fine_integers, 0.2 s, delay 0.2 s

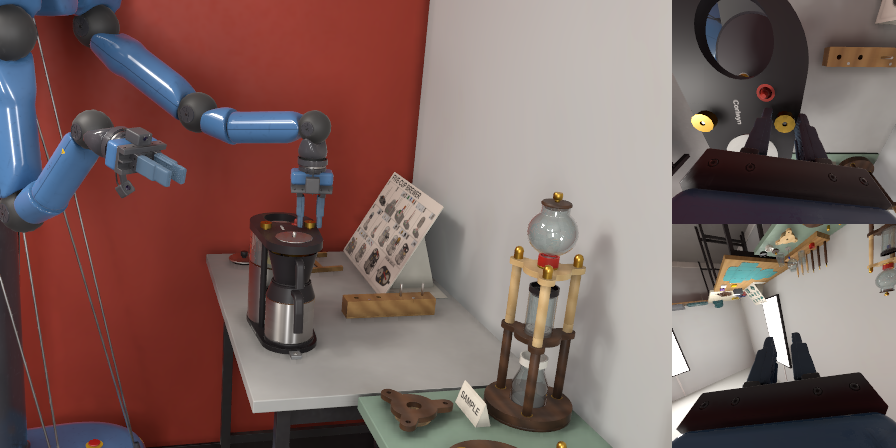R 508 -463 469, 85 -49 -21, 50 87 0, 23. L 684 11 274, 1 0 -100, 98 21 1, 34. Base. Camera 937 -1744 781, -10 96 -28, 99 13 7
50849,-46331,46865,4618,17338,-3758,2312,68441,1101,27350,19732,24396,87,3361,0,0,0

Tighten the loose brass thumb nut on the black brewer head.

50861,-46343,46859,4611,17358,-3757,2312,68516,1084,27348,7688,30451,106,3361,12,4,1
